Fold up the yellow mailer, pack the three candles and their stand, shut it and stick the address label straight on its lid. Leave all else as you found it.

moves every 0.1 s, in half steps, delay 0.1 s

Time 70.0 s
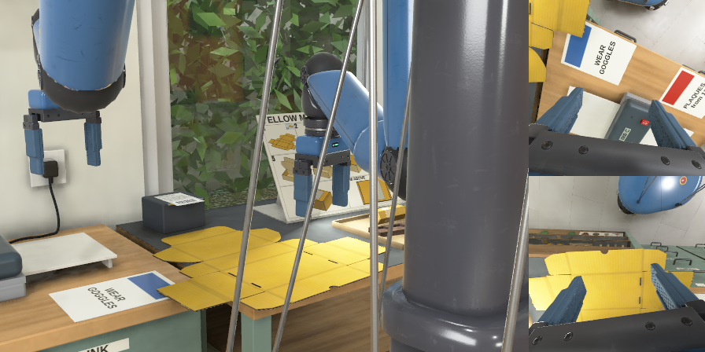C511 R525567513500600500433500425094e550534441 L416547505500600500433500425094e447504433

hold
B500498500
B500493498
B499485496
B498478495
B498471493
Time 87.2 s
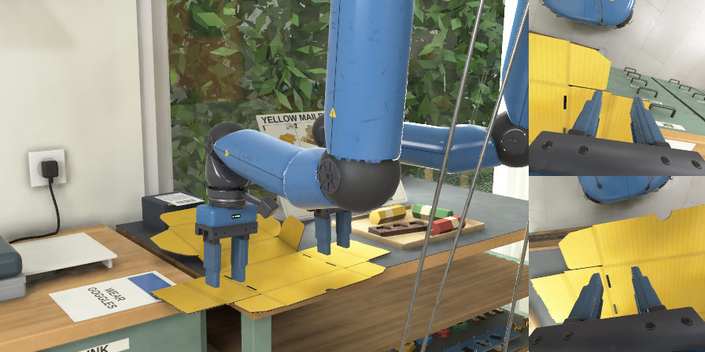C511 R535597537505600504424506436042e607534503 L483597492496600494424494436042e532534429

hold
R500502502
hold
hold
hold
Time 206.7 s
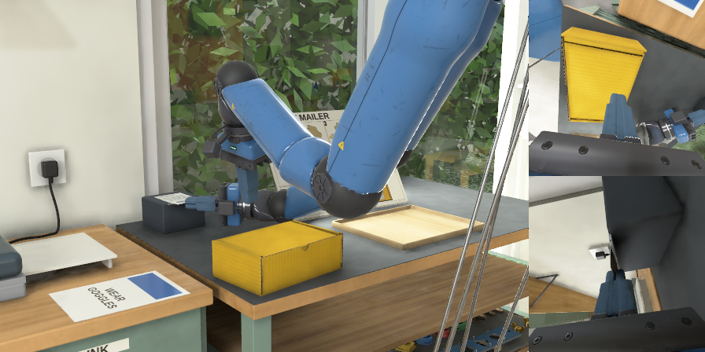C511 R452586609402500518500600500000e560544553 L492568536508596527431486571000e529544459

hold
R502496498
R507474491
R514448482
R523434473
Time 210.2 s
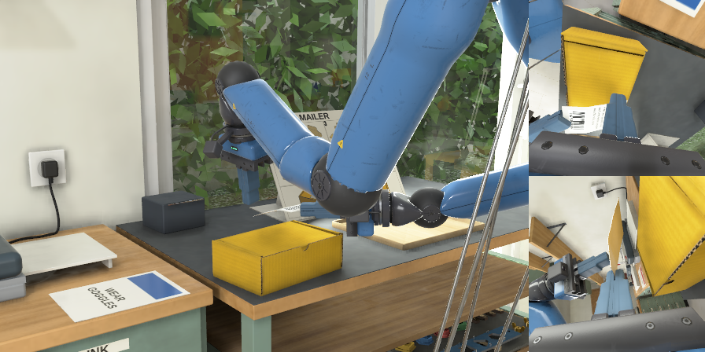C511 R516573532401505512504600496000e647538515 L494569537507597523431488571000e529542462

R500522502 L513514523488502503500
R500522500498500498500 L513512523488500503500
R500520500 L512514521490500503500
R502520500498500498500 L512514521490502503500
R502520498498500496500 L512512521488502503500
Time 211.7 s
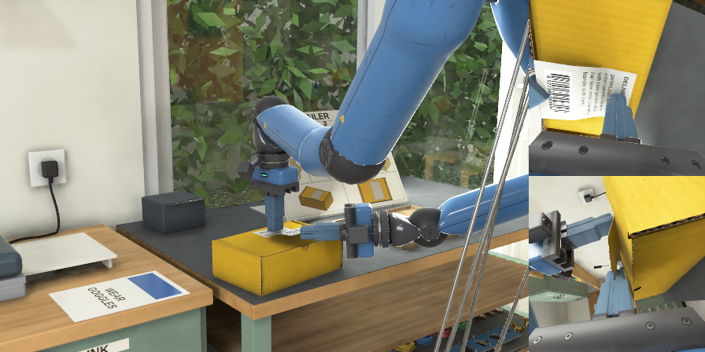C511 R516583533401508513507599492000e644540516 L504587552502600505432498574000e533535476

hold
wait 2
R500498500500500500514
R500496500500500500509
R500496500
R500496500
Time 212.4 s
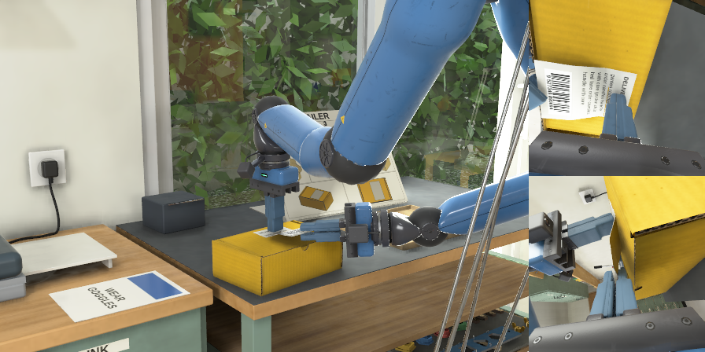C511 R516582533401508513507599492008e644540516 L504587552502600505432498574000e533535476

hold
R500498498
R509496491
R516494484 L500506498
R520494480 L503492494
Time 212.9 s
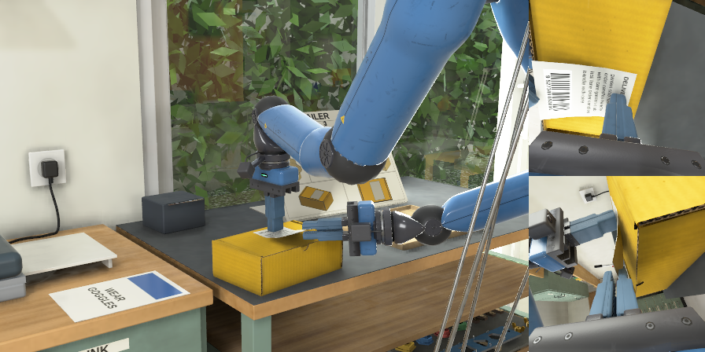C511 R518581530401508513507599492008e647538521 L504587552502600505432498574000e533535476

R521492488500502502500 L511478487
R523484526500518500500 L523478475
R523476564500536500500 L534492462
R525472580500542500500 L527508469
R526470584500544500500 L512518485
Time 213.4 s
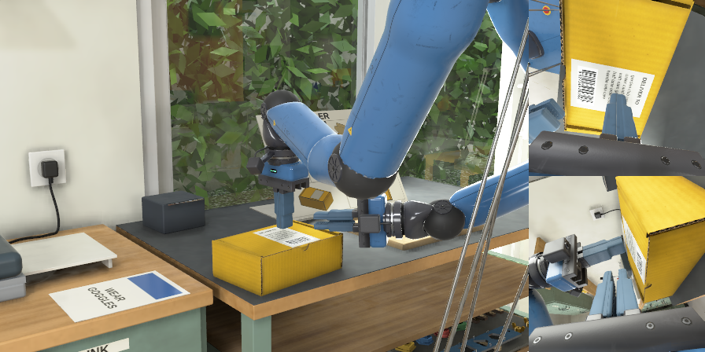C511 R525576540406508533505599491008e650535532 L510585545502600505432498574000e537540469

R526472586500544498500 L504520496
R523474580500542498500 L500518500
R514482549500526500500 L500512500
R504494518 L500508500
R501498506
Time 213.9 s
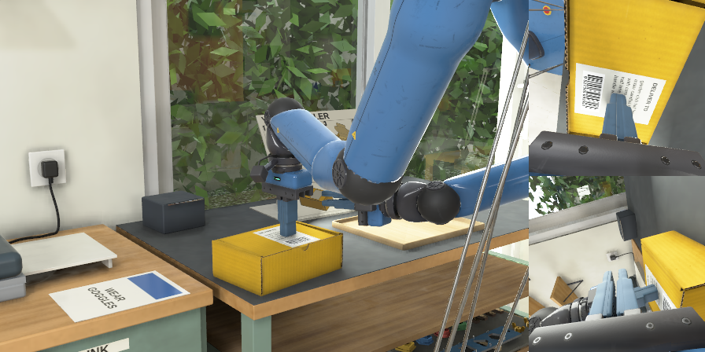C511 R529571555418509557503599489008e651535527 L511587545502600505432498574000e537541468

hold
hold
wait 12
L502504500
L504492496
L511478489
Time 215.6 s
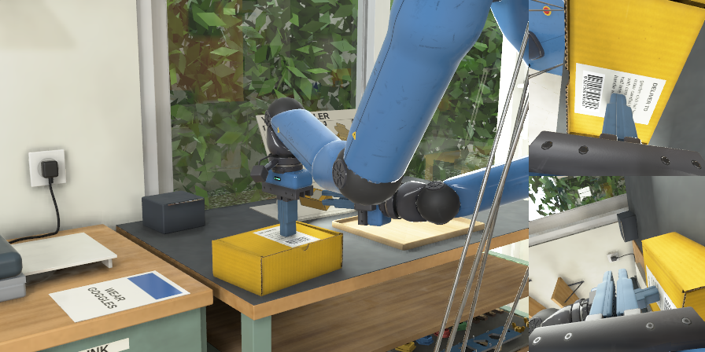C511 R529571555419508557503599489008e651535526 L511587544503600505432498574000e537541468

L525478475
L536492462
L527508469
L511516487
L502520498
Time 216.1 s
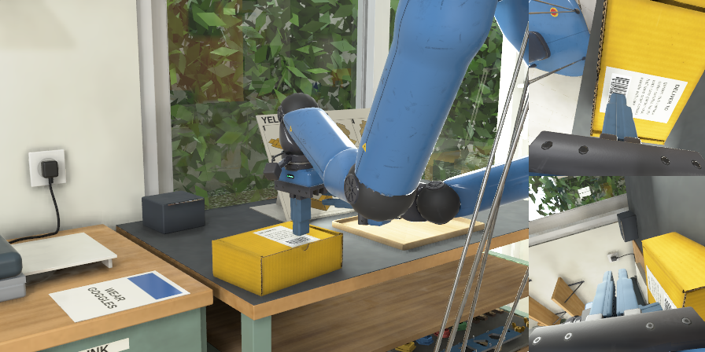C511 R530570555419508557503599490008e651535526 L517586538502600505432498574000e541545462

L500520500
hold
L500506500
hold
hold
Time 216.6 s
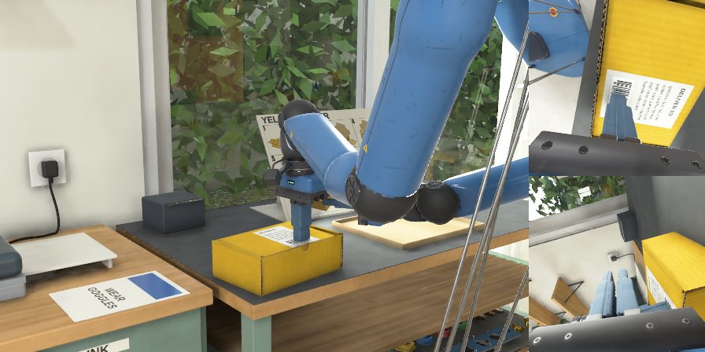C511 R529571555419508557503599489008e651535527 L517588538502600505432498574000e541546461

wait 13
R498500502
hold
hold
hold
R498500500500502500540 L497458494508494501540
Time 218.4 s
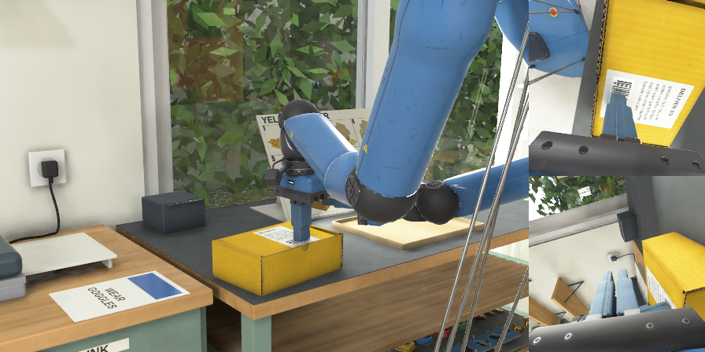C511 R529571555418508557503599489008e651535526 L517588538502600505432498574000e541546461

R498500500500502500540 L488416485514486502540
R500500500500500500540 L472422467516466500540
R502500500500500500540 L458452444516444498540
R502500498500500500540 L450472435516436496540
R500500498500500500540 L448480435513436494540
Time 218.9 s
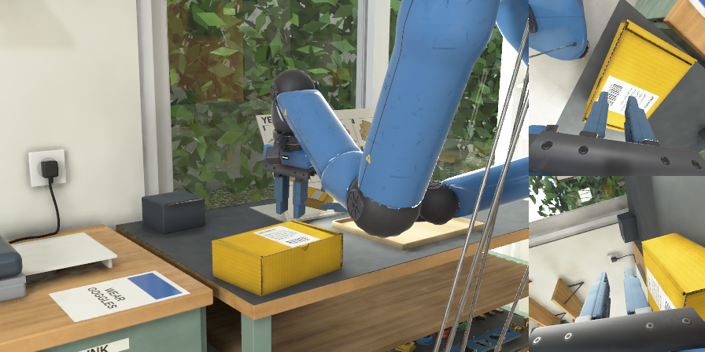C511 R529571555419508558503599489038e651535527 L509572527497598520410489542041e541550451

R500500500500500500540 L447482438513436494540
R500500500500500500540 L447482438514436496539
R500500500500500500536 L449484437512436497500
L448484435512436497500
L448484433512436497500
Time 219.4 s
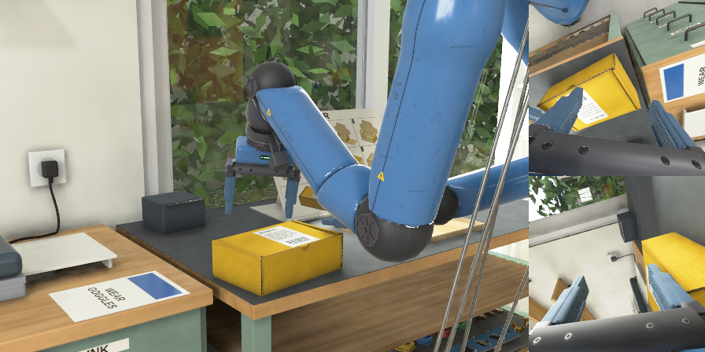C511 R529571555419508558503599489094e651535527 L494567509487595528402492480094e542553439

L448482433512436497500
L446482434514436496500
L451484439512442497500
L472490463506464499500
hold
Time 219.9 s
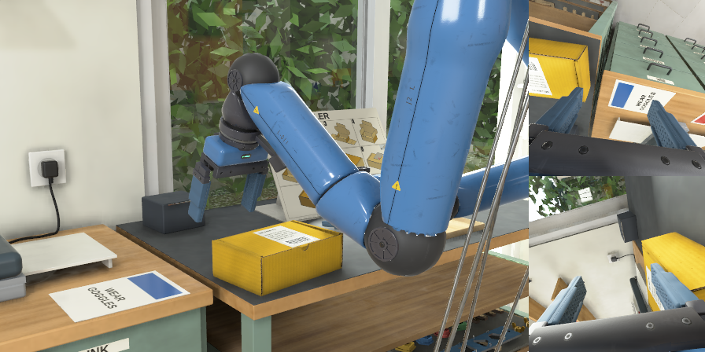C511 R529571555419508558503599489094e651535527 L481563493475593528426500433094e543554432

L500500500
L500500502
L500500502500500500500
L500500500
hold
hold
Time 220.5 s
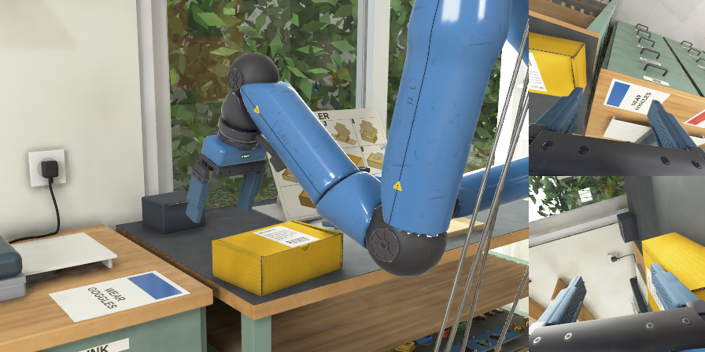C511 R529571555419508558503599489094e651535527 L481563493475593528426500432094e544554432

hold
R510462515509510509500
R517422530516518518500
R520410536518522520500
R520410536518524520500
R520410536518522520500
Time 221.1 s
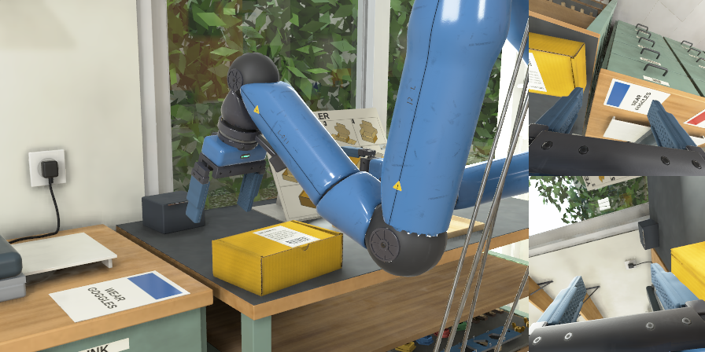C511 R533555562427492568490599501094e651535526 L481563493475593528426500432094e544554432

R520418534518522520500
R512450519512514513500
R503484506
hold
hold
